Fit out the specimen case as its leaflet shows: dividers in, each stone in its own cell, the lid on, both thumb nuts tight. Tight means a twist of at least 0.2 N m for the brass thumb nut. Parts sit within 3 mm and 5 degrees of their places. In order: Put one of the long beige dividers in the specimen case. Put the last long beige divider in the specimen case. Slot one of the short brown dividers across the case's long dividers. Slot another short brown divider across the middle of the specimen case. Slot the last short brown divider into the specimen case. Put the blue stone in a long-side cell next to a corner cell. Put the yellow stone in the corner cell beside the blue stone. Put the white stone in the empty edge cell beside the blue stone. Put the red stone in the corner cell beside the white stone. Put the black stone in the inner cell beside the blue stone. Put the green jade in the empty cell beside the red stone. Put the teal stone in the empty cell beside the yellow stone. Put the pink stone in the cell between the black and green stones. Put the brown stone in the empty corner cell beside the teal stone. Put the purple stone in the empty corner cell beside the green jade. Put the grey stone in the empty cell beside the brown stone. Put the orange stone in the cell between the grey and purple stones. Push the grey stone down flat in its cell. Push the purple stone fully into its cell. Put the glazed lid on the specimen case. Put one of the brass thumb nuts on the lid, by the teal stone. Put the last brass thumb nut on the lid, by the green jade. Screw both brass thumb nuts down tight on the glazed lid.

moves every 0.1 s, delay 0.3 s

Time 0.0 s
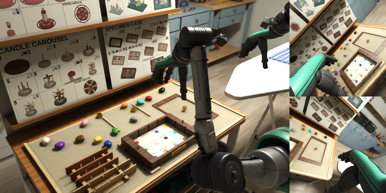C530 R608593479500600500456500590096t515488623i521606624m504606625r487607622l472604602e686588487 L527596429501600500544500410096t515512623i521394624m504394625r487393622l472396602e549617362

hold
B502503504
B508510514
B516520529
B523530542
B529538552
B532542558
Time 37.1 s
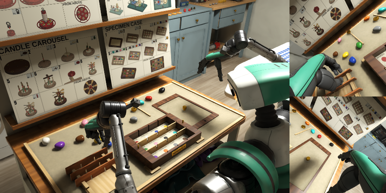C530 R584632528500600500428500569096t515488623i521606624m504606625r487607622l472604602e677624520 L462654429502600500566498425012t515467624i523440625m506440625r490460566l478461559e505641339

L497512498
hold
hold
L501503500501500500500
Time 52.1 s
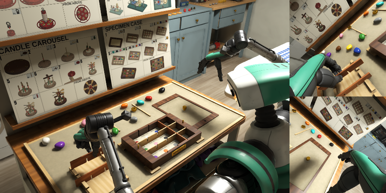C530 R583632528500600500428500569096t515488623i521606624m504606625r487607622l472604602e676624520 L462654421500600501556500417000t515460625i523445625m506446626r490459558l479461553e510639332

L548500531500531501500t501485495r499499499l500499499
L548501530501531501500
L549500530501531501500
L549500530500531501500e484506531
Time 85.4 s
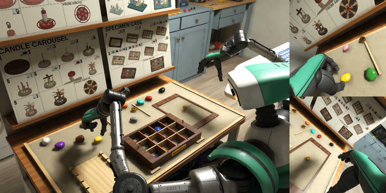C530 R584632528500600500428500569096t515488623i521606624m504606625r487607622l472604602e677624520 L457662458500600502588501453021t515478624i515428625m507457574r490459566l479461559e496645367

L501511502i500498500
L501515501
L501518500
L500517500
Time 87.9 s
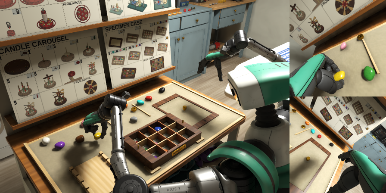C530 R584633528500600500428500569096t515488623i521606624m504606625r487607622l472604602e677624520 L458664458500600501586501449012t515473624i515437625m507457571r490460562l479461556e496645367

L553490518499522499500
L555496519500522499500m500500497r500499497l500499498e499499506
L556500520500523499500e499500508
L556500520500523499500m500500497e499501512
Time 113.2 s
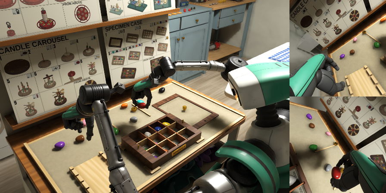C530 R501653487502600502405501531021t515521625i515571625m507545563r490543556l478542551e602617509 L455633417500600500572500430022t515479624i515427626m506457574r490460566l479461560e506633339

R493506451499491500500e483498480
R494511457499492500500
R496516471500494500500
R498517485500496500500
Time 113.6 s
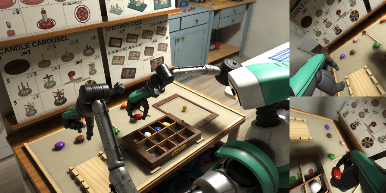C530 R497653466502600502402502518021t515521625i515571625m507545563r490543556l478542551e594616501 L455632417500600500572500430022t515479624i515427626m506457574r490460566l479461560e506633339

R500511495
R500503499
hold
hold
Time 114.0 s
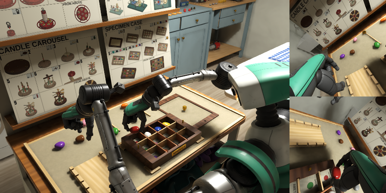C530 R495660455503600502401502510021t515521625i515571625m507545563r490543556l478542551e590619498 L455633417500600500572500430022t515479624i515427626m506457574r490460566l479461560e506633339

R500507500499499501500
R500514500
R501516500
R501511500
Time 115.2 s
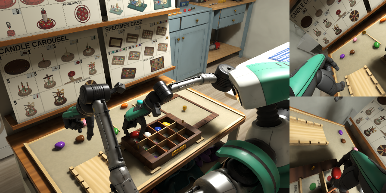C530 R495664455499600501400499509021t515521625i515570625m507545563r490543556l478542551e591622500 L455633417500600500572500430022t515479624i515427626m506457574r490460566l479461560e506633339

R506505500e503496502
R503507500e500501501
R501507500501500499500
R500504500
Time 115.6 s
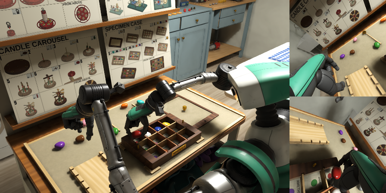C530 R498664455499600501400499508021t515521625i515570625m507545563r490543556l478542551e593620502 L455632417500600500572500430022t515479624i515427626m506457574r490460566l479461560e506633339

R500501500
hold
hold
Rt500510498i501492499
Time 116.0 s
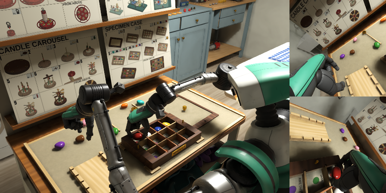C530 R498666455500600501400500508021t515521625i515570625m507545563r490543556l478542551e593621502 L455633417500600500572500430022t515479624i515427626m506457574r490460566l479461560e506633339

R500499500t500503500i500497500
R500498500t500499500i500501500
Rt500498500i500501500
R500497500t500498500i500502500
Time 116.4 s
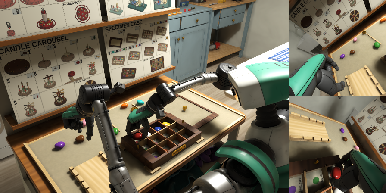C530 R498666455501600501400500508021t515521625i515571625m507545563r490543556l478542551e593621502 L455632417500600500572500430022t515479624i515427626m506457574r490460566l479461560e506633339

R501493500t500497500i500503500
R501484500t500496500i500504500
R502476503t500496500i500504500m500500501
R505474517500503501500t500499500i500502500m500499505r500499502l500499501
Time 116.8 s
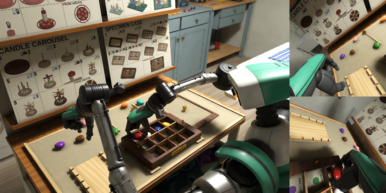C530 R498665455500600502400500508024t515519625i515572625m507545563r490543556l478542551e593621502 L455633417500600500572500430022t515479624i515427626m506457574r490460566l479461560e506633339

R509476534500506501500m500500506r500498506l501498505
R513485547500508501500t500502500m500500506r500498505l500498504e523493521
R514493553500508501500m500500506r501497505l501499506e527497524
R515498555500508501500m500499505r501498503e527502524
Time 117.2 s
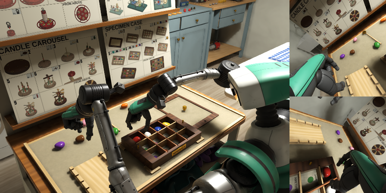C530 R500655462499600501401499512028t515516625i515575625m507544567r490542558l478541552e596618504 L455632416500600500572500430022t515479624i515427626m506457574r490460566l479461560e506633339

R515500556501508500500r500499503l501500504e527504522
R515501556501509501500l500500502e528503520
R514500555501509501500
R515500555500508501500r500501501
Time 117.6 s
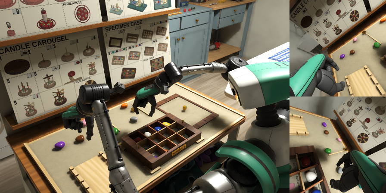C530 R507654484498600502403498523026t515518625i515575625m507543573r491539563l479539558e608618514 L455633417500600500572500430022t515479624i515427626m506457574r490460566l479461560e506633339

R515500555500508501500r500501501
R515500556501508501500r500501501
R514500555501508501500r500500501e520503509
R514500555501509501500r500500501e519501507
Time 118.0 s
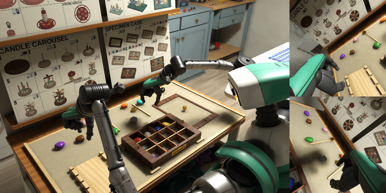C530 R514654507497600502406496535026t515518625i515575625m507543574r490540565l478539559e619621521 L455632417500600500572500430022t515479624i515427626m506457574r490460566l479461560e506633339

R515499555501509501500
R516500556500508501500
R515500556500508501500
R514501555501508501500
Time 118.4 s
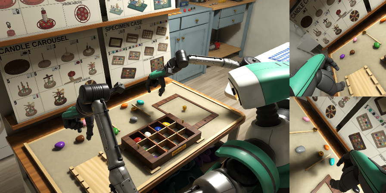C530 R520654529496600504411494546026t515518625i515575625m507543574r490540566l478539559e628622524 L455632417500600500572501430022t515479624i515427626m506457574r490460566l479461560e506632339

R514502554501508501500e508503503
R514509550501508501500e507504503
R512517543501508501500e505507503
R507521528501506501500
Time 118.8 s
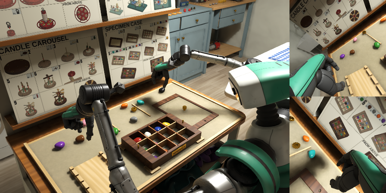C530 R527654552495600505417493556026t515518625i515575625m507543574r490540566l478539559e633625526 L455632417500600500572500430022t515479624i515427626m506457574r490460566l479461560e506632339

R504520513500504501500
R502513503
hold
hold
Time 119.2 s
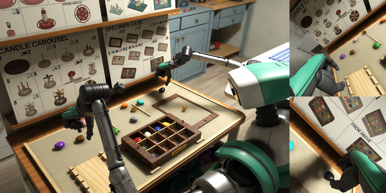C530 R531662565494600505422492562026t515518625i515575625m507543574r490540566l478539559e634628527 L455632417500600500572500430022t515479624i515427626m506457574r490460566l479461560e506633339

hold
R500504499501501500500
R500510499
R500516499
R501518500
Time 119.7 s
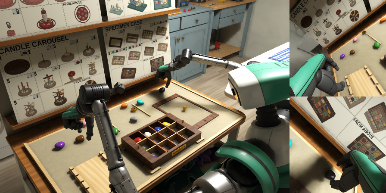C530 R531663565494600506423492563026t515518625i515575625m507543574r490540566l478539559e635629527 L455632417500600500572500430022t515479624i515427626m506457574r490460566l479461560e506633339

R501515500
R500510500
R500505500
hold
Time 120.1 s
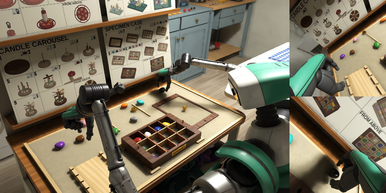C530 R531671565494600506423491564026t515518625i515575625m507543574r490540566l478539559e636631527 L455633417500600500572500430022t515479624i515427626m506457574r490460566l479461560e506633339

hold
R500499499
Rt500504500i500498500
Rt500506500i500495500
R500500500
Rt500505500i500495500
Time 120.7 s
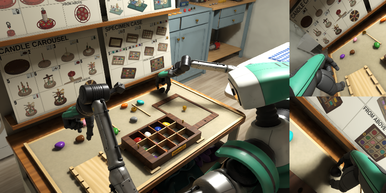C530 R531672565494600506423491564026t515518625i515575625m507543574r490540566l478539559e636632527 L455632417500600500572500430022t515479624i515427626m506457574r490460566l479461560e506633339

Rt500505500i500495500
Rt500505500i500495500
Rt500506500i500495500
Rt500502500i500499500
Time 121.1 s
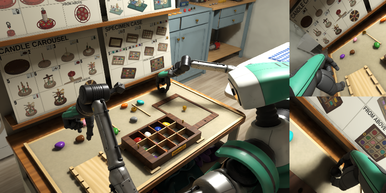C530 R531672565494600506423491564016t515525625i515569625m507543574r490540566l478539559e636632527 L455632417500600500572500430022t515479624i515427626m506457574r490460566l479461560e506633339

Rt500505498i501495498r500500499
R500499500t501510497i502490497m500500497r500500497l501500498
R500496500t501512496i502488497
R500486500m500500497r500500497l501500497
R501474498500500499500m500500497r500500497e497489498
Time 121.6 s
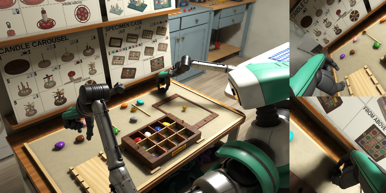C530 R531672565494600506423491563012t515527625i515567625m507543574r490540566l478539559e636632527 L455632417500600500572500430022t515479624i515427626m506457574r490460566l479461560e506633339

R501462491500497499500m500500497r500500497l501500498e498483497
R501455482500494499500i501489497m500500497r500500497l500500498e498482497
R500463465500491499500t501510498m500500497r500500497l500500498e502486498
R500478451499491498500e504491499
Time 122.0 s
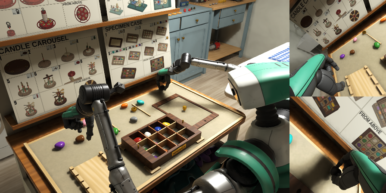C530 R531665564495600506423492563011t515529624i516567625m507543569r490540562l479540556e635628527 L455632417500600500572500430022t515479624i515427626m506457574r490460566l479461560e506633339

R500491444499491498500m500500497r500501498l500501498e507492499
R501496442499491499500
R501498440499490499500
R501501439499490498500m500501498r500501498l500501498
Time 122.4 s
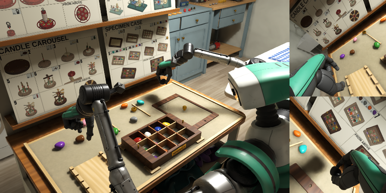C530 R530653549496600505416494554011t515528624i515567625m507543566r490540559l479540554e636624526 L455633417500600500572500430022t515479624i515427626m506457574r490460566l479461560e506633339

R500501440499491498500
R500500440499491498500e493493497
R501499440499491499500t501511497r499502499e489493496
R501499440499490499500e487492495
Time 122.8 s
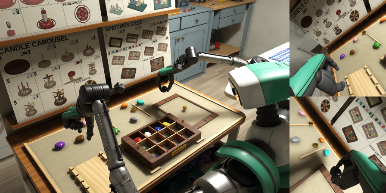C530 R530652527496600504410495543012t515528624i515567625m507544564r490541557l478541552e637622526 L455632417500600500572500430022t515479624i515427626m506457574r490460566l479461560e506633339

R501501441499491498500e483493494
R500499441499491498500e481490492
R500500440499491498500
R500500441499490499500
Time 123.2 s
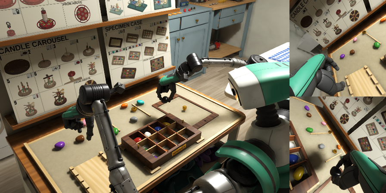C530 R529652500498600503404497530012t515528624i515567625m507544563r490543556l478541551e631619524 L455632417500600500572500430022t515479624i515427626m506457574r490460566l479461560e506633339

R501506443499491499500
R501511450499492499500
R501516465499493499500
R500518481499495499500e491504497
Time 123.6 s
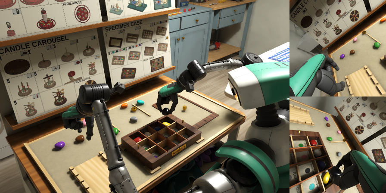C530 R529653475500600502401499517012t515528624i515567625m507545563r490543556l478541551e621616520 L455632417500600500572500430022t515479624i515427626m506457574r490460566l479461560e506633339

R500512493e497501499
hold
hold
hold
